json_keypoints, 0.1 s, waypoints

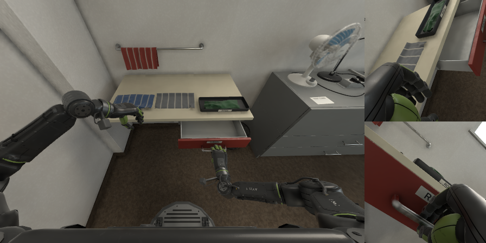R 444 -182 690, 71 0 -70, 70 -1 71, 4, tips 15 44 123, 20 62 125, 4 64 125, -12 66 122, -28 60 109. L 453 208 938, 7 -6 -100, -70 70 -9, 26, tips 15 -26 124, 21 -67 125, 4 -67 125, -12 -67 122, -28 -70 109. Base. Head 0 49. Camera 102 0 1358, 66 0 -75, 0 -100 0
{"right": {"points": [358.4, -181.8, 774.8, 435.2, -182.0, 681.9, 452.0, -182.3, 698.9], "thumb": [14.6, 44.2, 123.1], "index": [20.1, 62.2, 125.5], "middle": [4.2, 63.9, 125.0], "ring": [-12.1, 65.9, 121.7], "little": [-27.7, 60.1, 108.8]}, "left": {"points": [444.4, 214.5, 1057.0, 437.1, 224.2, 935.4, 469.6, 191.6, 939.7], "thumb": [15.2, -26.2, 124.3], "index": [21.0, -67.5, 125.2], "middle": [3.9, -67.4, 125.1], "ring": [-12.4, -67.5, 121.7], "little": [-27.6, -69.7, 109.3]}, "base": [0.0, 0.0, 0.000], "head": [-0.002, 0.850]}

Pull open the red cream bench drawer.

{"right": {"points": [344.8, -179.4, 775.6, 423.2, -179.9, 684.2, 437.3, -180.1, 698.5], "thumb": [18.7, 70.3, 109.8], "index": [19.8, 43.4, 118.4], "middle": [4.6, 54.8, 121.1], "ring": [-12.0, 60.4, 120.1], "little": [-27.2, 59.2, 109.2]}, "left": {"points": [444.1, 215.4, 1056.9, 436.9, 224.9, 935.3, 469.4, 192.5, 939.6], "thumb": [15.1, -26.3, 124.3], "ring": [-12.1, -67.6, 122.1], "little": [-27.8, -68.4, 109.7]}, "base": [-0.6, -0.6, 0.000]}
